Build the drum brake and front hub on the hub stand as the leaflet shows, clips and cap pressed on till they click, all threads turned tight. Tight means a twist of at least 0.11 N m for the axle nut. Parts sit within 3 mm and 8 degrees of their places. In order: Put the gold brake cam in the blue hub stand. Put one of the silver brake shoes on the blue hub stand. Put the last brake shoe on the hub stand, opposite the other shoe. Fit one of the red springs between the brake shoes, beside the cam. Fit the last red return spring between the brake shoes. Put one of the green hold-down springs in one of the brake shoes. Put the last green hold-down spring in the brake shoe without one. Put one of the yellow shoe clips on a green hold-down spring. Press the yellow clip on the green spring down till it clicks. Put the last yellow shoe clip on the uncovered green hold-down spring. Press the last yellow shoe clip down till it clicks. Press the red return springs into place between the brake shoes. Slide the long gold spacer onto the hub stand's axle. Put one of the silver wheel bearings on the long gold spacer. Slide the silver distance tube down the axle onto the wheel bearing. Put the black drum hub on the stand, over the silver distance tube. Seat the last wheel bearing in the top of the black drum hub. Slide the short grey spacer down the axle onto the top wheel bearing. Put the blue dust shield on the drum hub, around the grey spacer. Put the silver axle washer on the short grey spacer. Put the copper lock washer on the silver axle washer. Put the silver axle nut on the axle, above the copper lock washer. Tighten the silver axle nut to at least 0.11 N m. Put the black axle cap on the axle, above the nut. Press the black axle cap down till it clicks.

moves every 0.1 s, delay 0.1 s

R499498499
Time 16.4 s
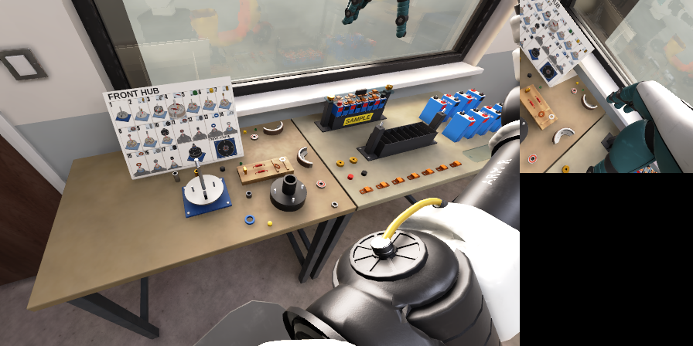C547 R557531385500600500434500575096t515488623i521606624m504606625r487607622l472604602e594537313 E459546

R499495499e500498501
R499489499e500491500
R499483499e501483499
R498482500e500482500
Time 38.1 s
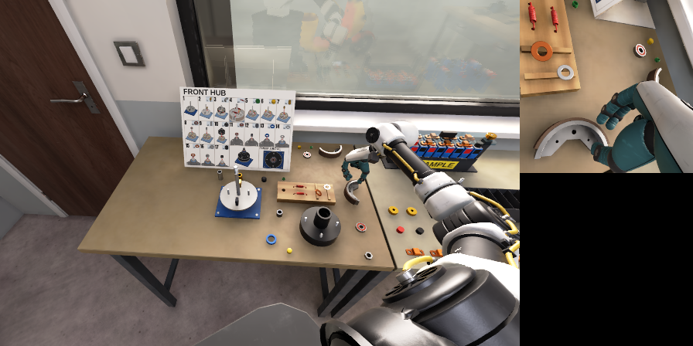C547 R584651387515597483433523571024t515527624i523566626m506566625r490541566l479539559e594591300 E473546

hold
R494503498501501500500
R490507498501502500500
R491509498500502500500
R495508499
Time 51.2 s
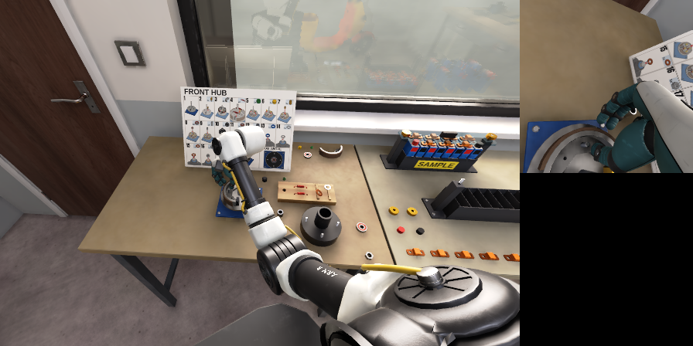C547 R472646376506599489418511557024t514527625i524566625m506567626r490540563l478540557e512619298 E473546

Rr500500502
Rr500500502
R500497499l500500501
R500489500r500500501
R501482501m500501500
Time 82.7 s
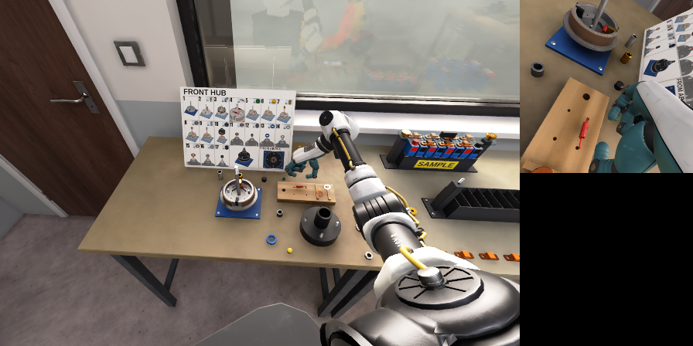C547 R536651388498599485401500514018t517524607i517570607m506544574r490540566l479539560e563603315 E473546

R497502497
R494505496
R492507496
R493507496
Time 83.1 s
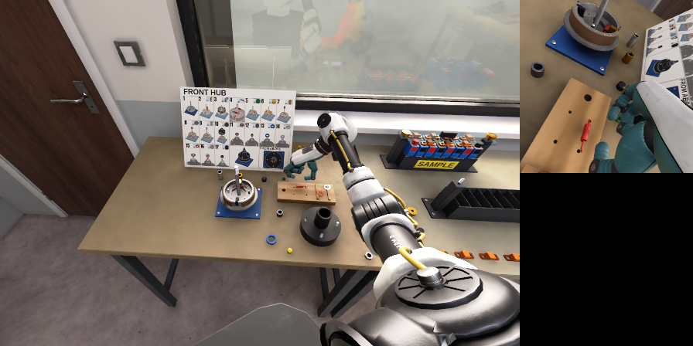C547 R535653387498599485401500514018t517524607i517570607m506544574r490540566l479539560e562604314 E473546

R494507496
R494506496
R496505497
R498504497
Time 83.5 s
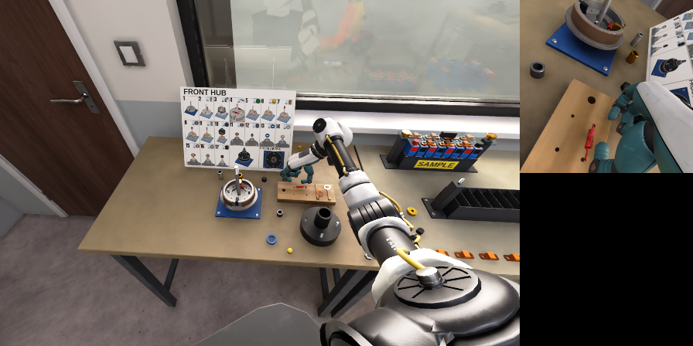C547 R532656386498599485401500514018t517524607i517570607m506544574r490540566l479539560e561606313 E473546

hold
R499499497
hold
R500498497
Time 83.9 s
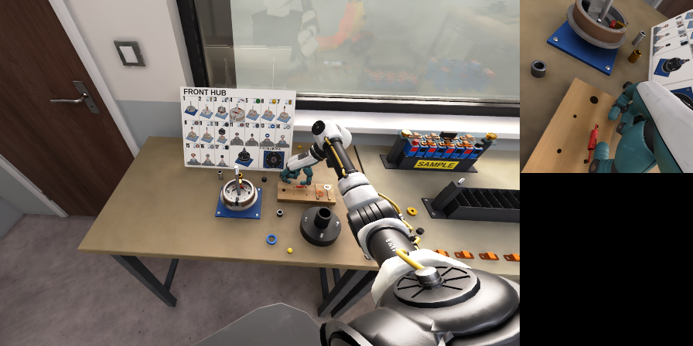C547 R532657385498599485401500514018t517524607i517570607m506544574r490540566l479539560e560607313 E473546

R500498497
R500498496
hold
R499497497
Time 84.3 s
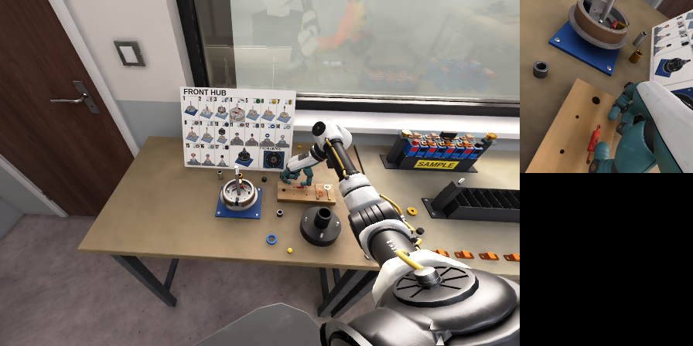C547 R532657385498599485401500514018t517524607i517570607m506544574r490540566l479539560e561607312 E473546

R499494499
R500490500
R504487503
R507487504
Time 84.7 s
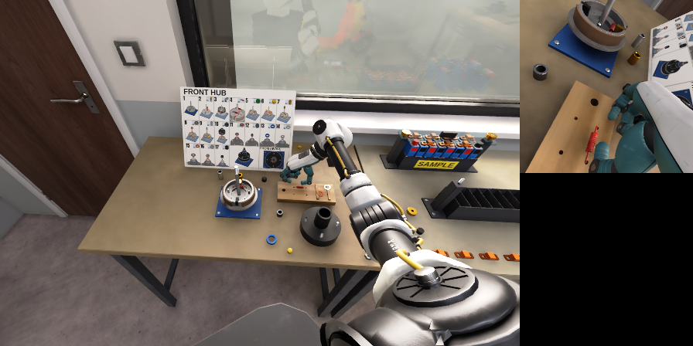C547 R532655385498599486401500514018t517524607i517570607m506544574r490540566l479539560e562607312 E473546

R509487504
R509488504
R506491503
hold
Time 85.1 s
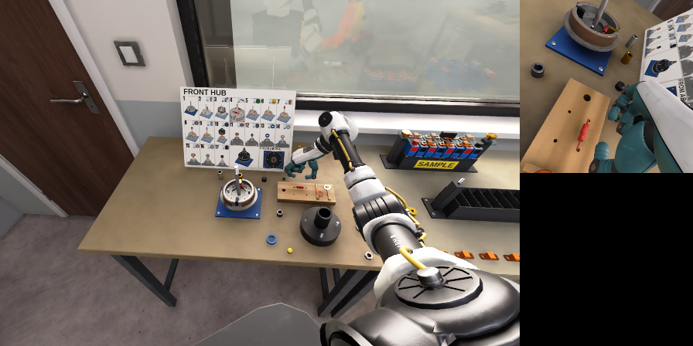C547 R536651387498599486401500514018t517524607i517570607m506544574r490540566l479539560e563604314 E473546

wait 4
R499499497
hold
R500498498
hold
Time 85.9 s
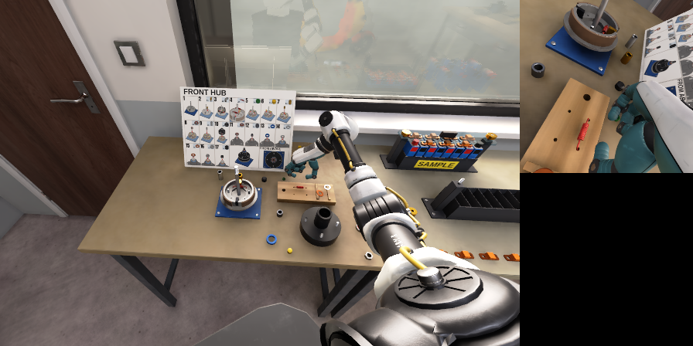C547 R536651387498599485401500514018t517524607i517570607m506544574r490540566l479539560e563604314 E473546

hold
R496501495
R492504492
R490506490
R491506490
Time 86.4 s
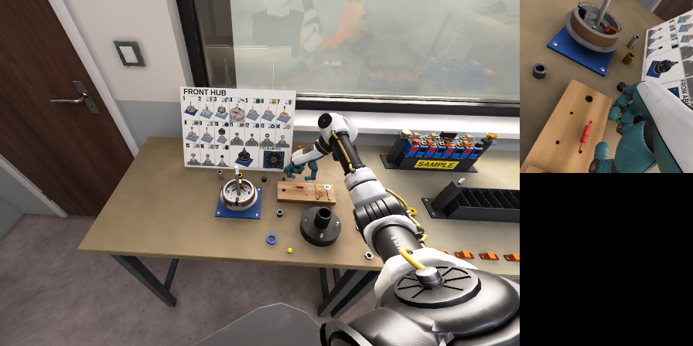C547 R535652386498599485401500514018t517524607i517570607m506544574r490540566l479539560e563605313 E473546

R491506490
R491505491
R494504494
R497503497
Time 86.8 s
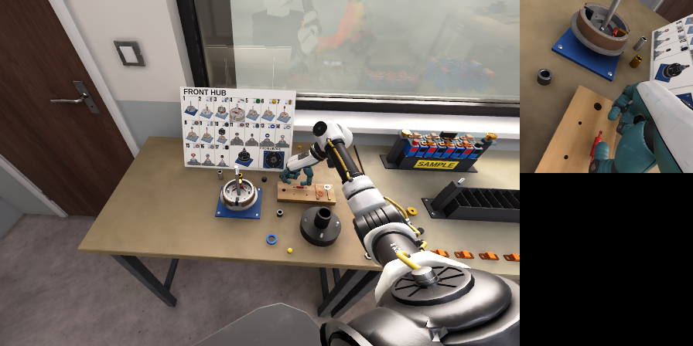C547 R531655382498599485401501514018t517524607i517570607m506544574r490540566l479539560e564608310 E473546

R499503498
R499503499
hold
R499501500
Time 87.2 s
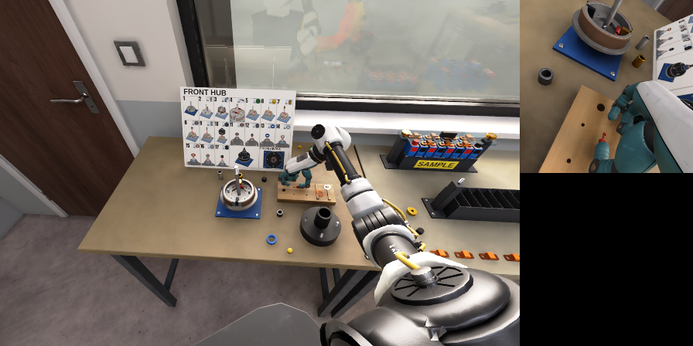C547 R530657382498599486401501514018t517524606i517570607m506544574r490540566l479539560e563609310 E473546

hold
R500500500
R500500500
R500500501
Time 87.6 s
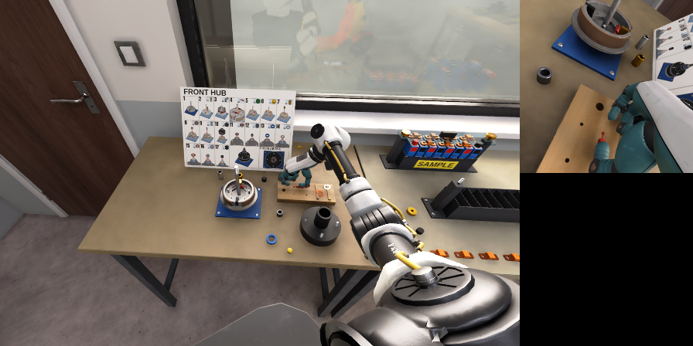C547 R530657383499599486401501514018t517524606i517570607m506544574r490540566l479539560e562609311 E473546

R499500501t499500501
R499500501
hold
R500500500t499500501
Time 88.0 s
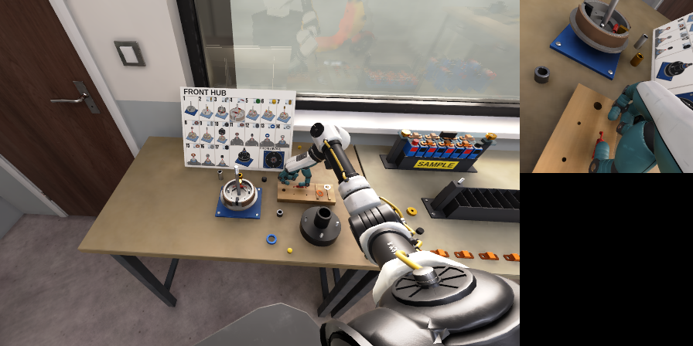C547 R530657384499599486401501514018t517524606i517570607m506544574r490540566l479539560e561608311 E473546

R500500500
R500499500
R500496499
R501491500
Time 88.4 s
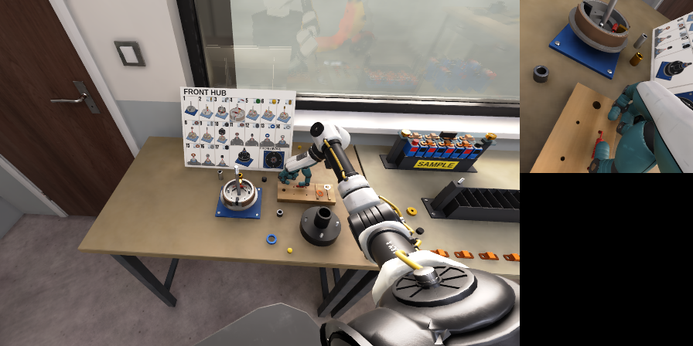C547 R531657384499599486401501514018t517524606i517570607m506544574r490540566l479539560e561608312 E473546

R506488501
R510487503
R512488503500500501500
R512489503t501500499
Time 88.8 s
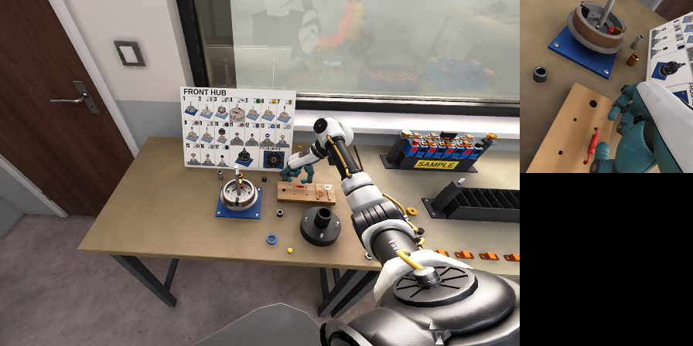C547 R533654385498599486401501514018t516524607i517570607m506544574r490540566l479539560e563606312 E473546

R508493502
hold
hold
hold
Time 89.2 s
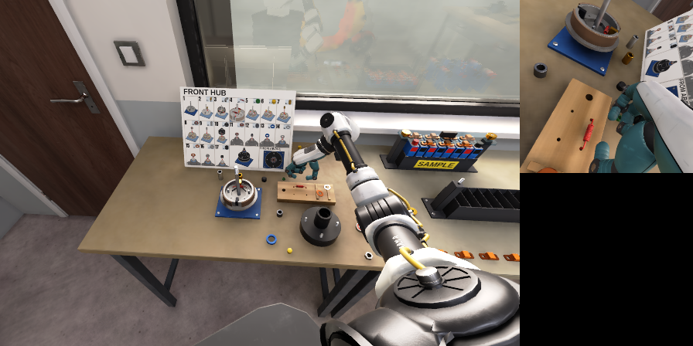C547 R536651386498599485401500514018t517524606i517570607m506544574r490540566l479539560e564604314 E473546

R498506492500499500500
R498513487500498500500
R498515489
R499511495
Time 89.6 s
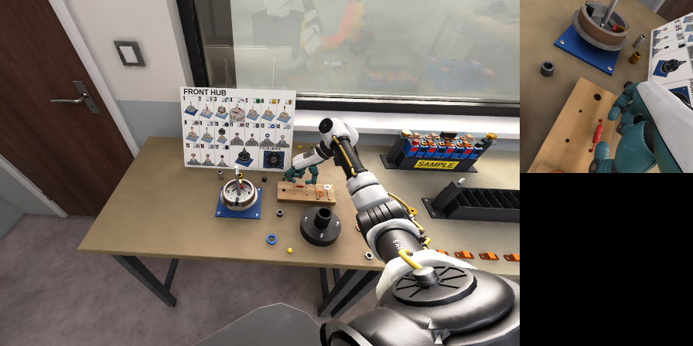C547 R536655383498599485401500512018t517524606i517570607m506544574r490540566l479539560e565606312 E473546

R499506497
R499501498
hold
Rt500505501i500496501
hold
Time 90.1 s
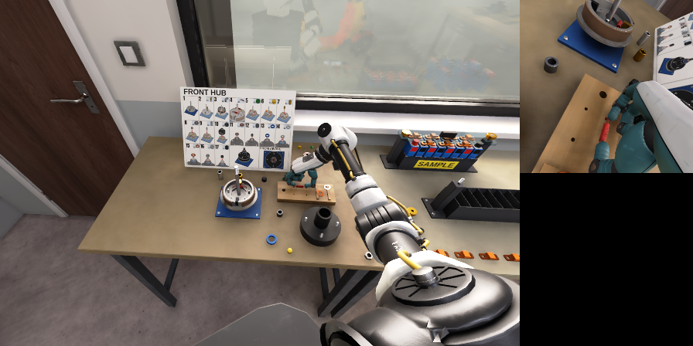C547 R536658383498599485401500512018t517524606i517570607m506544574r490540566l479539560e565607311 E473546

Rt500504500i500495500
Rt500502500i501495500
Rt500497500i501495500
Rt500498500i500499500
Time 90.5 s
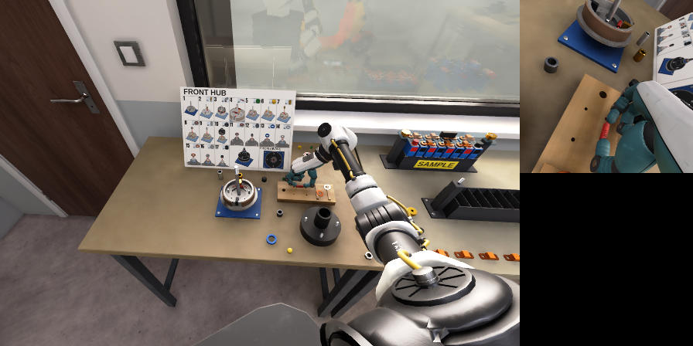C547 R536658383498599485401500512012t517528606i517565608m506544574r490540566l479539560e564607311 E473546

Rt500502498i500498498m500500498r500500498l500501498
Rm500500497r500500497l501500497
Rt500504499i500497499m500500497l501500497
Rm500500497r500500497l501500498
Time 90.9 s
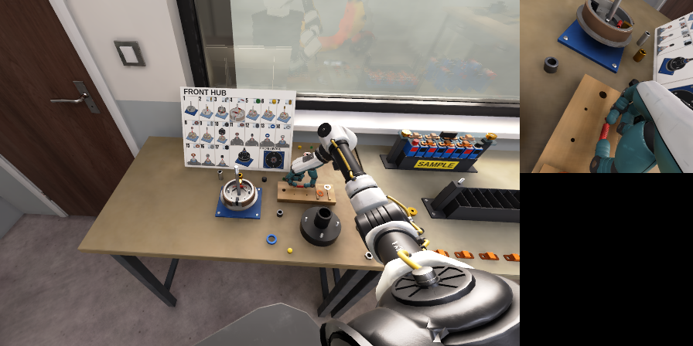C547 R536658383498599485401500512012t518527606i518565607m506544572r490540564l479539558e565607311 E473546

Rm500500497r500500497l500500498
Rm500500497r500500497l500500498
hold
Rt500502499m500500497r500501498l500501498
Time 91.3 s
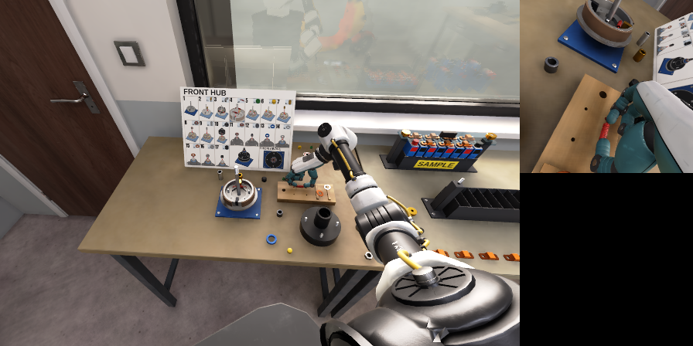C547 R536658383498599485401500512011t518528606i517565608m506544568r490540560l479539555e565607311 E473546

R499496499t500501499l500501499
R499493499m500500499
R499489499i501497499m500500501r499501500
R499487499r499500501l500500501
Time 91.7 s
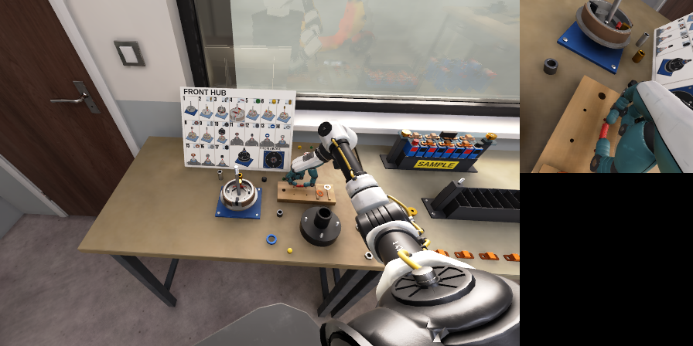C547 R535656383498599485401500512011t518528606i518565608m506544566r490541559l479540554e565607311 E473546

R500490499m500500502
Ri500497499r500500501
hold
Rr500500501l501500501
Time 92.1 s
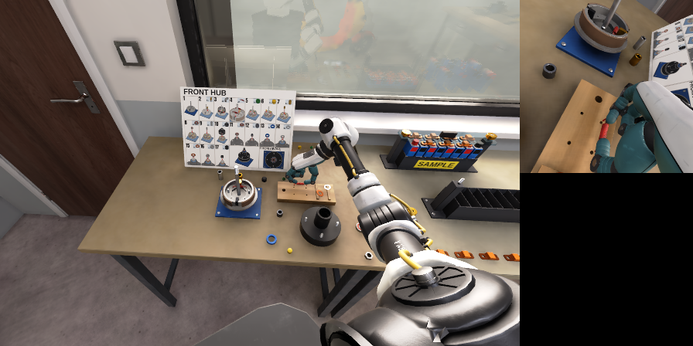C547 R536654383498599485401500512011t518528606i518565608m506544568r490541560l478540554e566606311 E473546

hold
hold
R496496499500507499500
R493493499500515499500
R491491499500520500500
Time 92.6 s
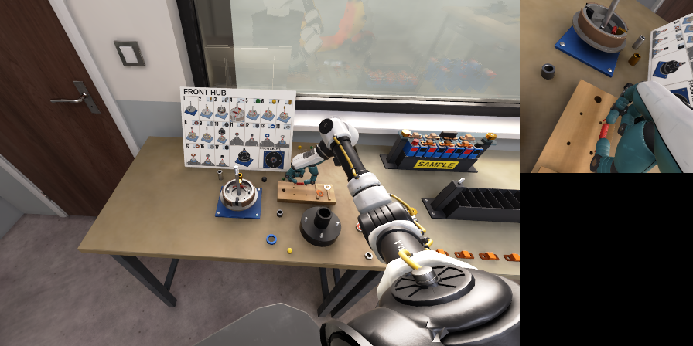C547 R535653383498599485401500516011t518528606i517565608m506544568r490541561l479540555e566606310 E473546

R489489499501523501500
R488489499501525500500
R488490499500525500500
R487491499500524501500t499500500m500500501
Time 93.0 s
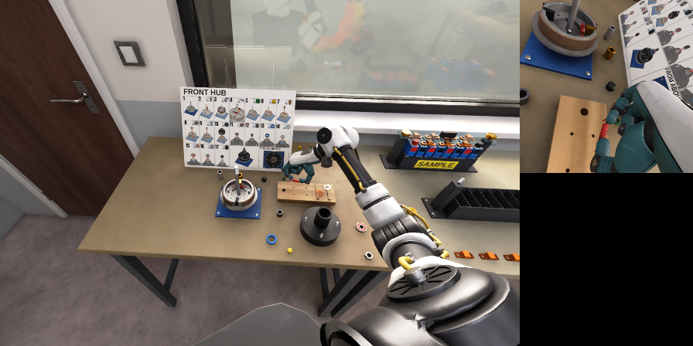C547 R530649384493599487414500551011t518528606i517565608m506544568r490541561l479540555e574610302 E473546

R487492500500524501500
R490495499500521500500
R492497499500516500500
R495498499500509500500
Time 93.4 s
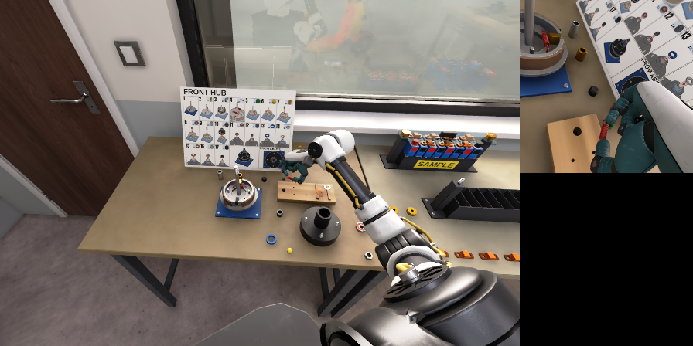C547 R526647384489599490432500573011t517527607i518564608m506544569r490541561l479540555e574613297 E473546

hold
hold
hold
hold
B498503500
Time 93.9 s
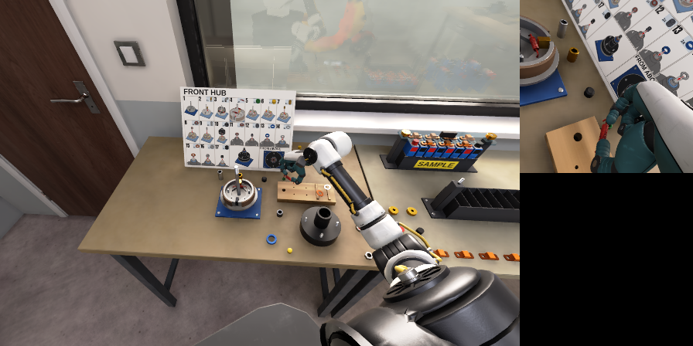C547 R525647384488599491438500579012t517527607i518564608m506544569r490541561l479540555e573615296 E473546

B492511499
B485522498
B478532497
B475537497
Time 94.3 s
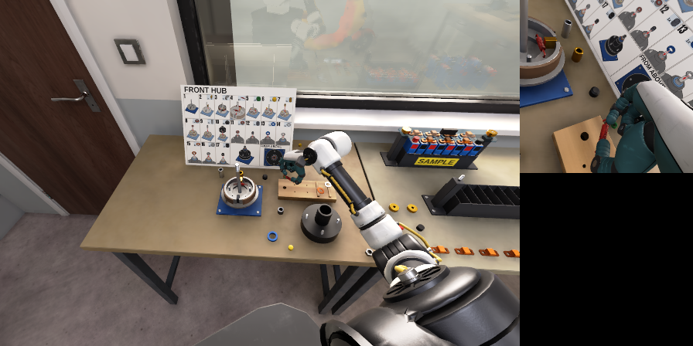C547 R524648383488599490438500579012t517527607i518564608m506544569r490541561l479540555e571615293 E473546

B474538497
B478532497
B484523498
B492511499
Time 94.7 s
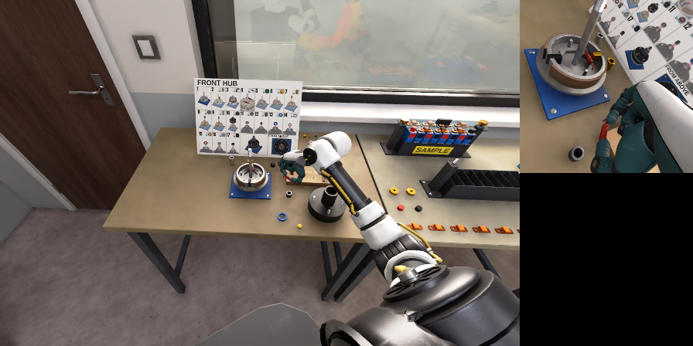C547 R525646385488599491438500579012t517527607i518564608m506544569r490541561l479540555e574615298 E473546

hold
hold
hold
hold
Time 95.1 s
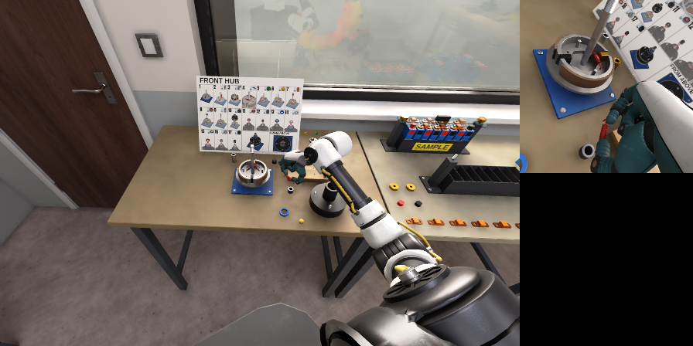C547 R525647384488599491438500579012t517527607i518564608m506544569r490541561l479540555e573615296 E473546

hold
hold
hold
hold
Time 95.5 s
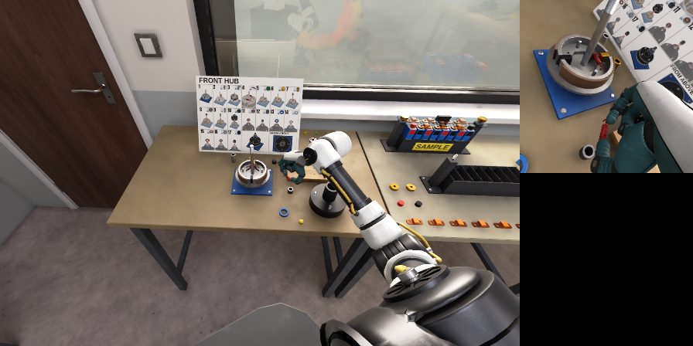C547 R525647384488599491438500579012t517527607i518564608m506544569r490541561l479540555e573615297 E473546

R496496500500508500500
R491492500500517500500t501501500
R487490499500524500500
R486490499500527500500
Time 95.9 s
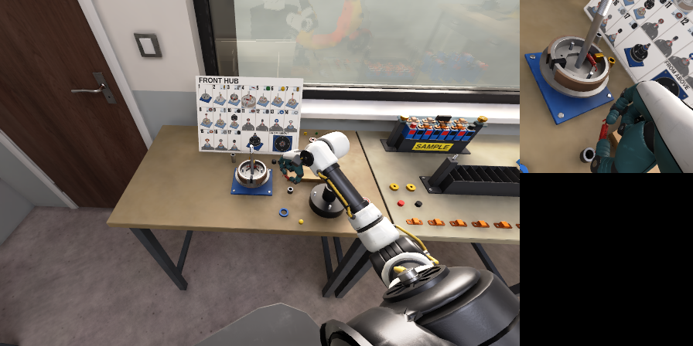C547 R523646384487599492448500585011t517527607i518564608m506544569r490541561l479540555e570617295 E473546

R486491499500528500500
R486492500500528499500t499502498i500497499
R486493500500528499500i500498500
R486494500500529499500t500504500i501496501m500500505r500499505l500499504
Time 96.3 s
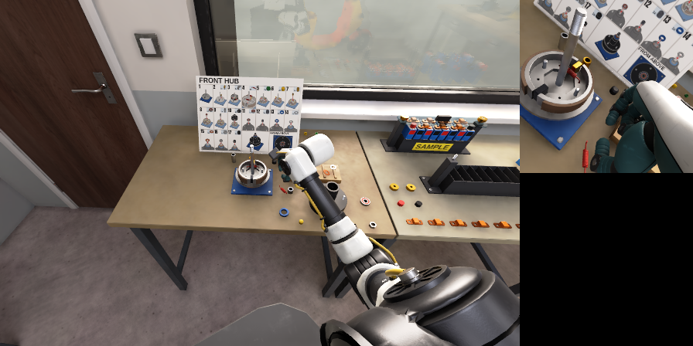C547 R517642385484599498490500599009t518529606i518561607m506544569r490541561l479540555e551626291 E473546

R486494500500529500500t500504501i500496501
R486495500500528500500t500504501i500495501
R486496499500528499500t500504500i500495500
R487496499500525499500i501494500
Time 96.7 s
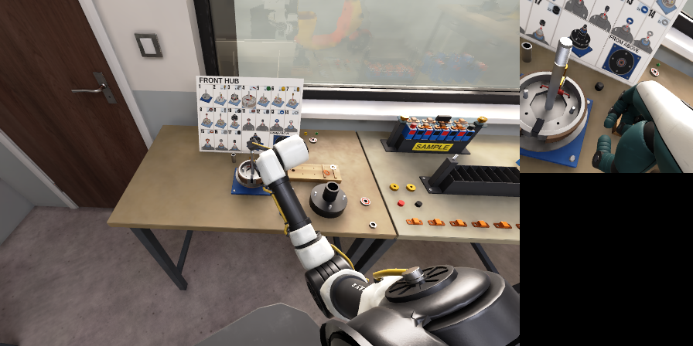C547 R513641385484599504526500596003t517533607i518557608m506544574r490540566l478539559e536628290 E473546

R492497499500514499500t500503500i501495499
Rt500503500
Rt500503500
R501498498500499500500t500496500i499510500
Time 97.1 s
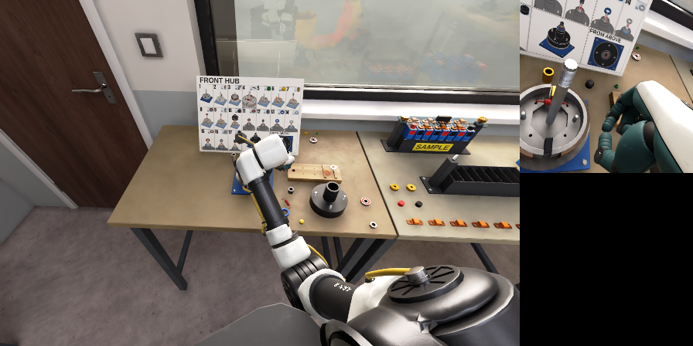C547 R510640385486599508547500588000t517537607i519551608m506544574r490540566l478539559e525627290 E473546

R501498497500491500500t500493500i498512500
R502499495500482499500t500494500
R504500494500475499500
R505501493500472499500
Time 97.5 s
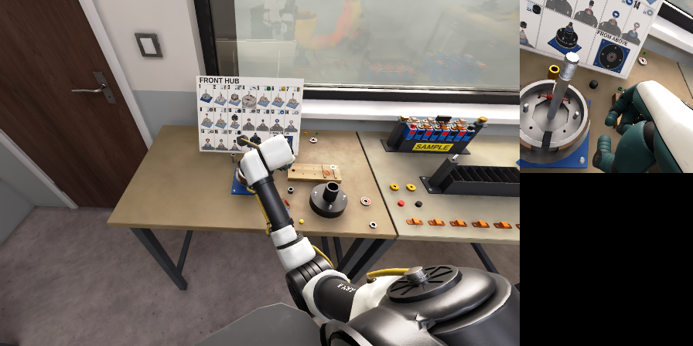C547 R510640385486599506536500593006t517532607i518562608m506544574r490540566l478539559e529628289 E473546

R506501493500471499500
R506502492500471499500
R505503492500471499500
R504504492500470499500
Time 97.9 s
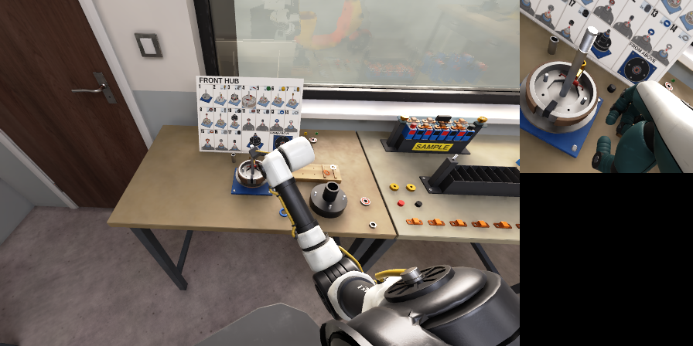C547 R513642382487599499490500600007t517531607i518563608m506544574r490540566l478539559e548627289 E473546

R504504493500470499500
R505505493500471500500
R505505493500471500500
R505506492501470500500
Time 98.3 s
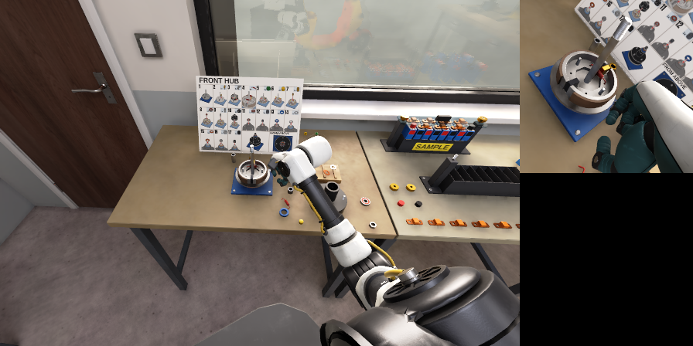C547 R515644379490599495454500589007t517531607i518563608m506544574r490540566l478539559e560624291 E473546

R505506492501470499500
R505506493501470499500
R504506493501471500500
R504506493501471500500
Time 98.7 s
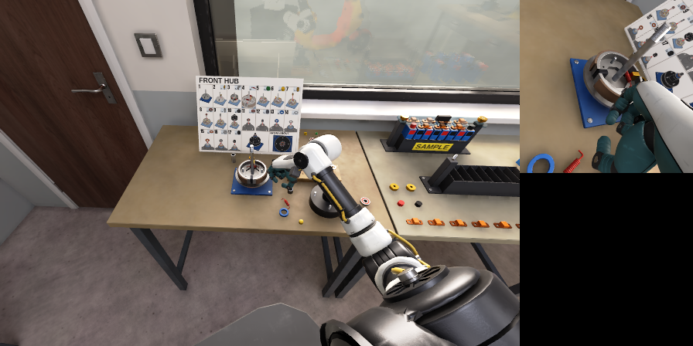C547 R517648376495600492418500557007t517531607i518563608m506544574r490540566l478539559e569617296 E473546

R505507493501471500500
R505507493501470500500
R505506492501471500500
R504505492501471500500
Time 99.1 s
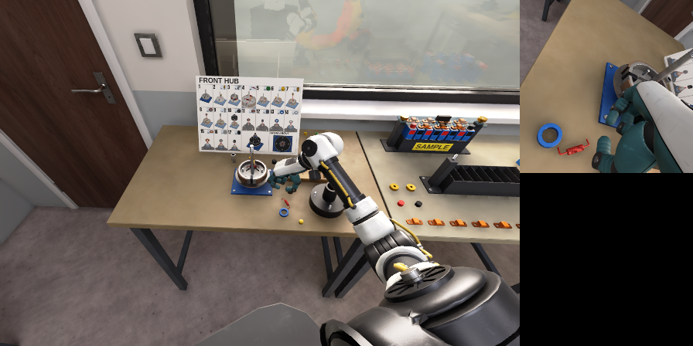C547 R519651373498600492403500522007t517531607i518563608m506544574r490540566l478539559e568615299 E473546

R504506492501471499500
R505506492501471499500
R504505493501474500500
R503503494501480500500
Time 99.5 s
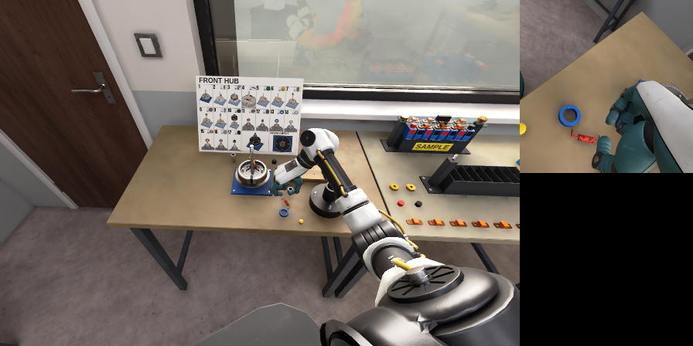C547 R522654370501600494402500480007t517531607i518563608m506544574r490540566l478539559e562614305 E473546

R502501496500488500500
hold
hold
hold
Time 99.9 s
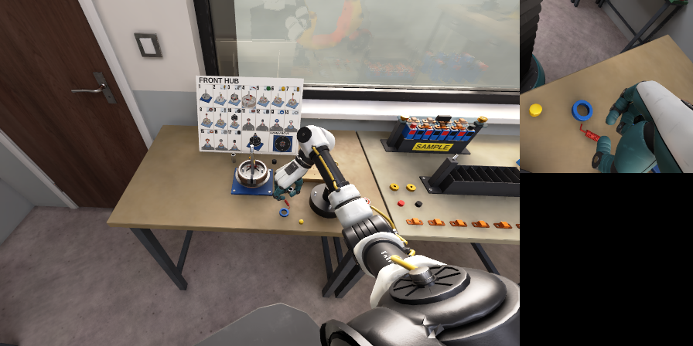C547 R523655369502600494408500461007t517531607i518563608m506544574r490540566l478539559e558613307 E473546

R499504498
R499509498
R499512498
R500511498501500499500
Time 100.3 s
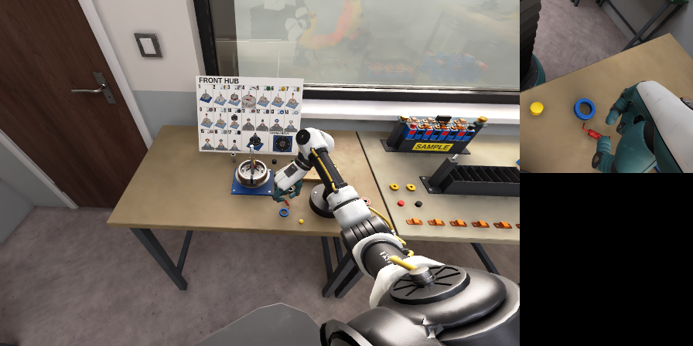C547 R523659369502600494408500462007t517531607i518563608m506544574r490540566l478539559e557614307 E473546

R500509498
R500506499
R500503499
R499502499
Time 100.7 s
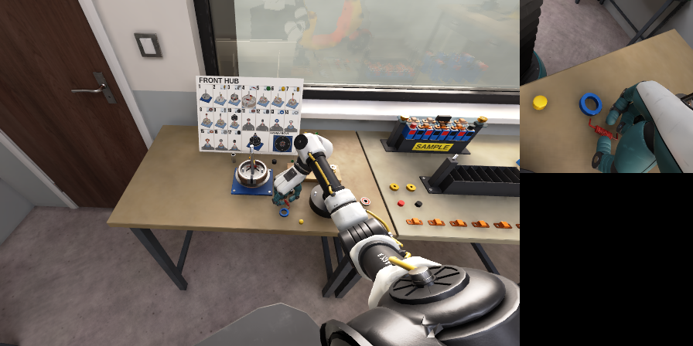C547 R523662369503600495408501462007t517531607i518563608m506544574r490540566l478539559e556615306 E473546

hold
hold
hold
Rt500505500i501495500
hold
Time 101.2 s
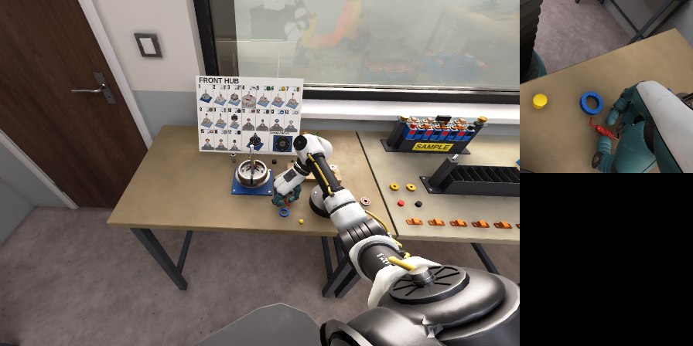C547 R523663369503600495408501462007t517531607i518563608m506544574r490540566l478539559e556615306 E473546

Ri501495500
Ri500495500
Ri500495500
Rt500498500i500495500
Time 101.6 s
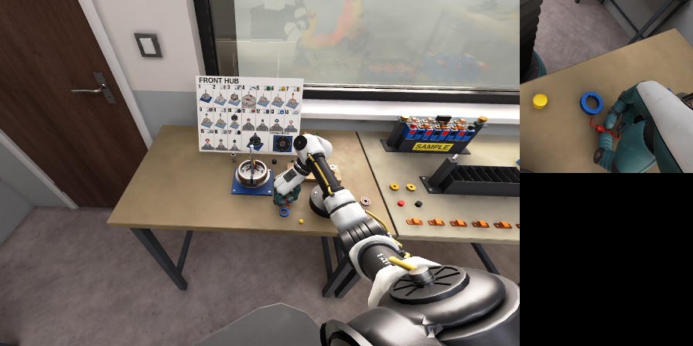C547 R523663369503600495408501462000t517536607i519556608m506544574r490540566l478539559e556615306 E473546

Rt500498499i500499499
Rt500501498i500499498m500500498r500500498l500500499
Rm500500497r500500497l501500497
Rt500503499i500497499m500500497
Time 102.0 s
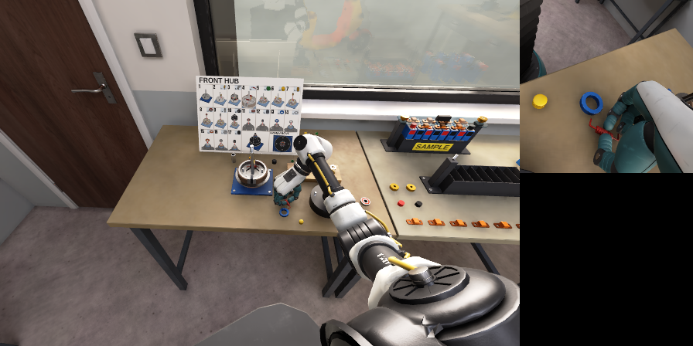C547 R523663369503600495408501462000t517535606i519555607m507544573r490540565l478539559e556615306 E473546

Rm500500497r500500497
Rr500501498l500501498
Rm500500498
Rr500501499
hold
